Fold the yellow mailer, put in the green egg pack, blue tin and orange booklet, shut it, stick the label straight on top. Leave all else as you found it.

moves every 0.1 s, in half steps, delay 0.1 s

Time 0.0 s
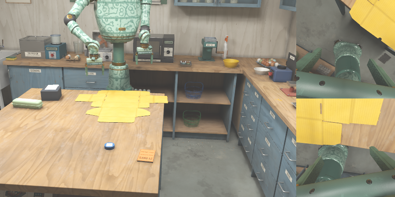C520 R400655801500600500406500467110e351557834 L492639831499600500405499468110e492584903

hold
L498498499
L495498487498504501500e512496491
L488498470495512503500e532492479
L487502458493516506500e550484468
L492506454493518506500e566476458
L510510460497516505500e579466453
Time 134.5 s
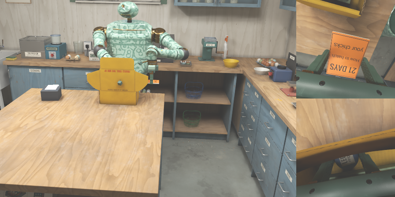C520 R459686742498597478400500507059e410608800 L507657768500600500506500600074e565612809

R499442502
R500422506e474444486
R500416516
R503418526 L494498500
R504422538 L463498493
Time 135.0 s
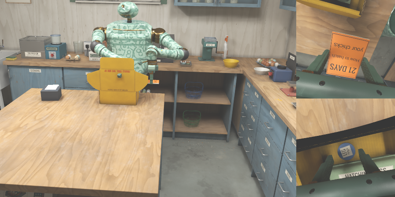C520 R459671743499597477400500507060e404597798 L507657768500600500507500600074e565613809

R496430547502500499484 L429498488
R459450540504500501500 L411498484
R419470531508500500500 L409500484
R401480526510500499500 L409498484
R399482524510500499500 L416498487
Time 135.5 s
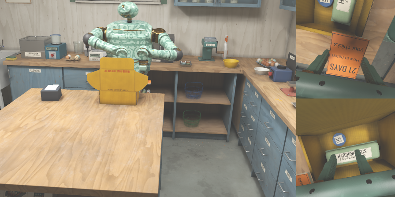C520 R451656752499598480400500507044e389586798 L489657764500600500507500600074e551612801

R399482526510500499500 L449498493
R399482526510500499500 L483498498
R401482526511500501500
R401480524511500501500
R397482525510500499500
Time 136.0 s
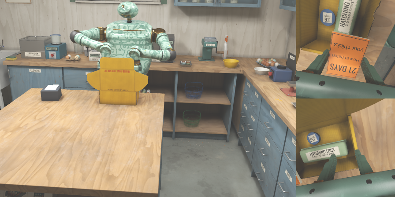C520 R424651759499599488400500507044e365582805 L478657762500600500506500600074e540611797

R397482525508500500500
R399482524508500500500
R401480524510500499500
R399480526511500501500
R407482524509500502500
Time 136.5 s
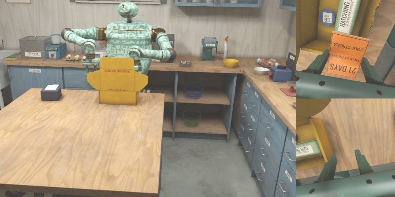C520 R397646764500600496400501506044e347581819 L478657762500600500507500600074e540612797

R442490515506500500500
R479496506
hold
hold
L460500498e459506494
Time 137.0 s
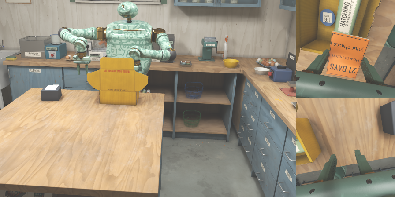C520 R384644767500600500400500506044e341580825 L478657762500600500506500600074e540612797

L417500493
L400502491
L404504490
L419510492
L439520495
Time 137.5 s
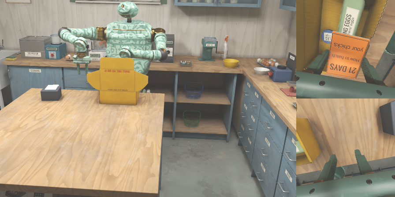C520 R384644767500600500400500506044e341580825 L459658760501600501506499600074e522611794

L464538497
L485550500
L498558501
L500556500
L501542502
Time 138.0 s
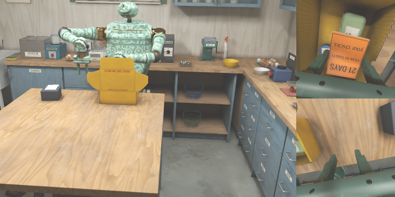C520 R384644767500600500400500506044e341580825 L451668759500600500507500600074e512616797

L501528502500500500510
hold
L500504500
hold
hold
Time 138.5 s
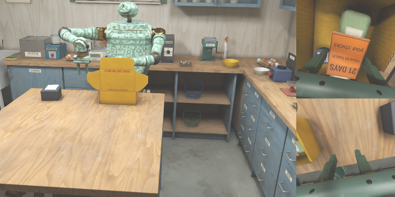C520 R384644767500600500400500506044e341580825 L451675759500600500507500600084e511620798

L501498502
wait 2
R512488497500476500500 L501478502
R525478491500450500500 L501452502
R530472488500440500500 L500424500
R529474490499440498500 L506408500501500502460
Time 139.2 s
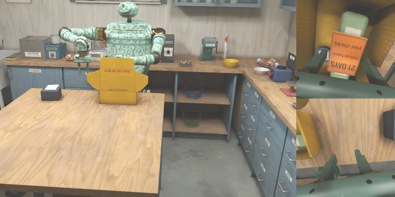C520 R387641766500600500401500489044e342580824 L451670759500600500507500600084e512617797

R529472490499440498500 L536418497501500512500
R529472490500438500500 L569440494504500522500
R532472489500438500500 L587450494505500528500e609510507
R530474490500440500500 L589452493503500528500
R526474489500442500500 L587452494503500528500
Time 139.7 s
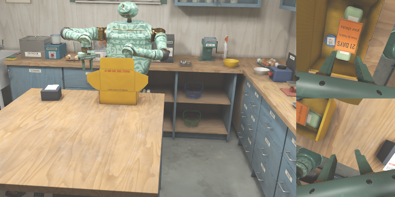C520 R395634763500600501423501436044e347579819 L463651758486599501507500600044e530612795

R526472489499440498500 L586450496505500528500
R529472490499440498500 L588450496505500528500
R528474489500442500500 L589450493505500526500
R525478479500446500500 L587450494503502526500
R518482464500456500500 L585452492503500526500e561498534
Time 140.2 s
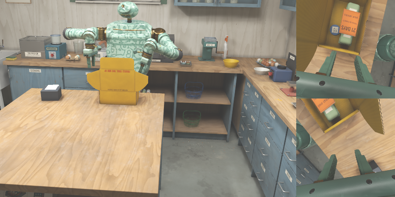C520 R402627760500600501469502405044e353579813 L486638756462592503507499600044e555612802

R510490444500470500500 L576456482504500524500
R503496423500484500500 L562462467503500520500
R496500404498492501500 L539476444502500514500
R491504403498498501500 L517490423502500508500
R493504440 L500498407
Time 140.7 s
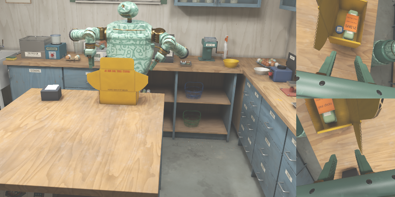C520 R405625743500600503494503400044e368580804 L505627749444583505507498600044e563609806

R497502480 L492502407
R498498499 L492500444
L495500483
hold
hold
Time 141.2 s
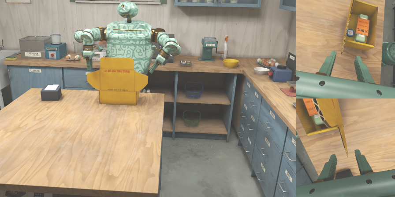C520 R404625736500600502494502400044e377581801 L504627731443582506507498600044e548601797

R496524501502500499486 L484520494502502499486
R492550502504500499480 L468540490504502499480
R494558502 L465546493502502499500
R499550502500500500490 L471540499500500500490
R503532503 L483526505
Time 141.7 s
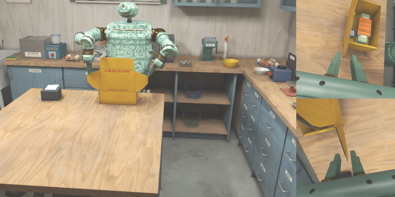C520 R403634736500600504494504400024e376586801 L499634729443582508509496600024e542603795

R501518504498500501486 L489514505500500500486
hold
R499506504500502500500 L497504503500498500500
R501506512498516501500 L497504513496482499500
R502506524496534501500e461490516 L497504528494464500500
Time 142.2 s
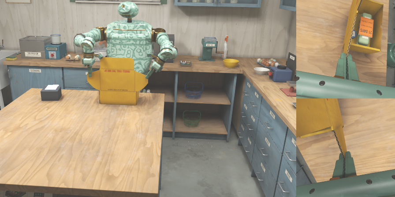C520 R404638736500600502493502400002e375588801 L497638730443582507507497600002e542606796

R507506535496552501500 L494504541496446499500
R513504540500568500500 L489504546498432501500
R521504542504578499500 L482504548501424502500e561536552
R527504540504584499500 L473502548501420502500e539524537
R534504536504586499500 L466502544501418502500e515512517
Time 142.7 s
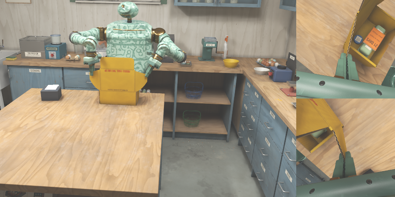C520 R406638745500600498446498416002e365584806 L495638740449582474456501590002e562618809

R539504531504586499500 L462502537501418502500e488502495
R541504524504582499500 L459502531501422502500e465500476
R540504520502576499500 L457504526497426503500e446502467
R538508517498568499500 L460506521491432504500e436508469
R535510516491562498500 L463508518487440505500
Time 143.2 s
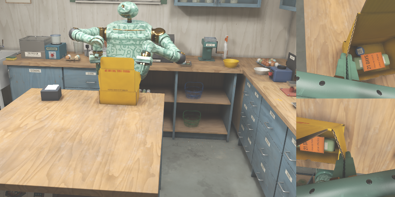C520 R416638752500600496403499477002e366578806 L485638750480581445407500536002e558620807

R529516517484550496500 L470514520481450505500
R522520519478536495500 L479518522475462507500
R512526524472522497500 L490524523469478506500
R505530526469512500500 L498528523464490505500
R500534525465506501500 L502532524462496504500
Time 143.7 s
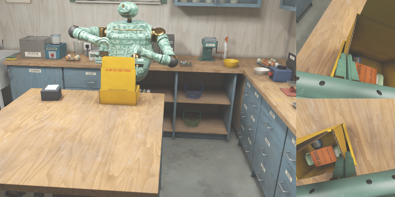C520 R423643756498597477401502516002e364574807 L478643755501567426400497496002e546627806

R500536525463502501500 L504534522461498502500
R498538523463500501500 L505536519461500502500e520518522
R497536519466498503500 L506536517463502501500e519510518
R496532516472496505500 L507530513468504498500
R495524512479494506500 L506524509474504496500
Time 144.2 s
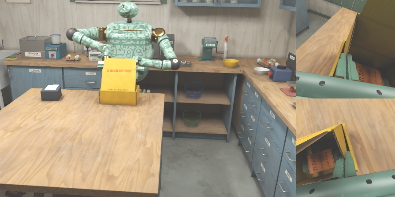C520 R424651762496585447401505516002e360580809 L478651761500540408400494498002e551633813

R496516507488496503500 L505514505485502498500
hold
hold
R498502501502500499514
hold
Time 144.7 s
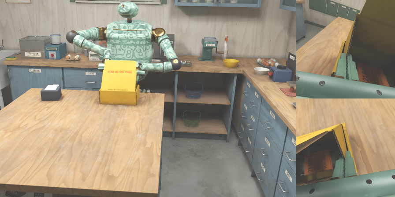C520 R423655763495576435401504512002e360584809 L479656762497526403400495502002e553634814

hold
L500498500498500499500
R499496502
R501488510
R499476521500500500540
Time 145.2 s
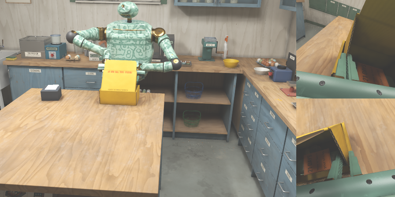C520 R423655763496577436401504512016e359584809 L479656762497527404400495502002e553634814

R491456537502492501540
R477440547508480506540
R451448544516458514524
R431460528522440521500
R438460508525432523500
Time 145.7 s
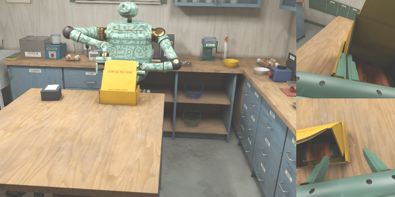C520 R418644773501580440400498496080e349576817 L479656762497527404400495502002e553634814

R459448486525430523500
R490434463525432523500
R512424445525432523500
R526422440525432524500
R532424442525432523500
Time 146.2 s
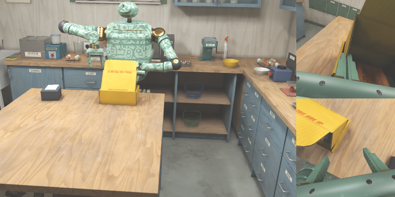C520 R409631769512592463420487441080e343567826 L479656762497527404400495502002e553634814

R546440453523438519500
R561462463519446518500
R580486473517454516500
R594504482514460513500
R605516489511464512500
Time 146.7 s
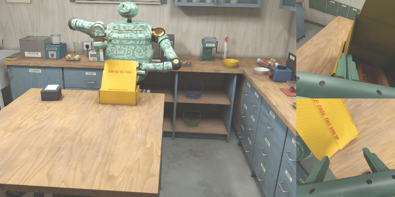C520 R424616755506599492471494404080e367561810 L479656762497527404400495502002e553634814

R600522495509468510500
R564526508506480507500
R523528525
R500530533
R498536533e480502503
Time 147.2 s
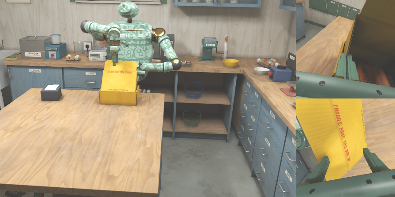C520 R444621756499600500494500400080e387564802 L480656762497527404400495502002e553634814

R501544529
R501550520
R499554513
R499554502
R498552492
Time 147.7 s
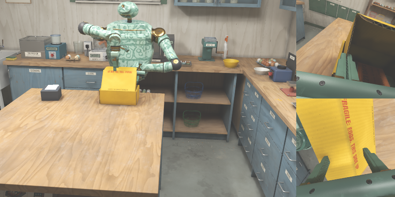C520 R444633761500600500494500400080e384568801 L479656762497525403400496502002e553634814

R497548482
R496540476
R496530476498502501481
R496518478
R498508484498500501484
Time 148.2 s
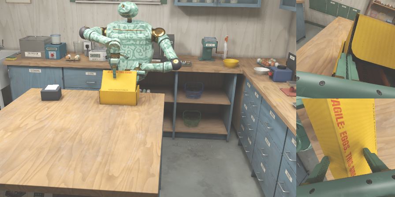C520 R444643757500600501493501400071e386575799 L479656762497527404400496502002e553634814

hold
R496508499
R496508501
hold
hold
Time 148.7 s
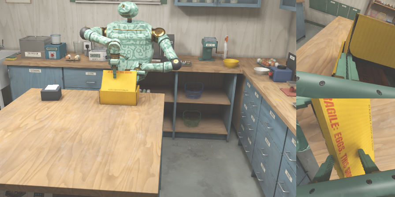C520 R444643755500600500494500400059e387576799 L479656762497527404400495502002e553634814

L500496500498500501514
hold
hold
hold
L500500506
